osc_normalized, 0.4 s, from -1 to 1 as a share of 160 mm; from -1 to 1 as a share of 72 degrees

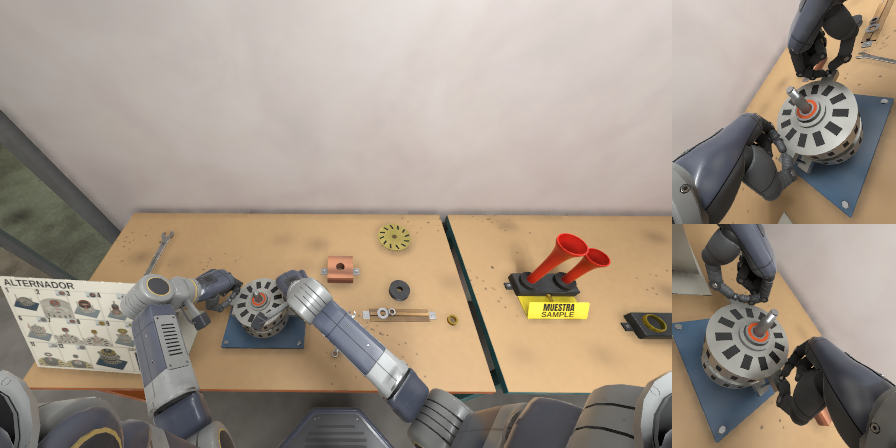R 419 123 118, 1 1 -100, 86 51 1, 0, tips 14 35 107, 19 56 109, 7 45 63, -10 43 56, -22 42 51. L 419 289 117, 0 0 -100, -83 55 0, 1, tips 21 -34 107, 19 -55 108, 6 -45 63, -10 -43 56, -22 -42 51. Base. Head 0 50. Camera 108 1 811, 64 0 -77, 0 -100 0

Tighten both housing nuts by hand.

[-0.001, -0.002, 0.001, 0.000, 0.000, 0.000, 1.00, 0.005, 0.001, -0.007, 0.000, 0.000, 0.000, 0.000, 0.000, 0.000, 0.000, 0.000, 0.000, 0.000, 0.000, 0.000, 0.000, -0.008, -0.003, 0.000, 0.004, -0.142, 0.99, -0.007, 0.000, -0.006, 0.000, 0.000, 0.000, 0.000, 0.000, 0.000, 0.000, 0.000, 0.000, 0.000, 0.000, 0.000, 0.000, 0.000, 0.000, 0.000, 0.000]
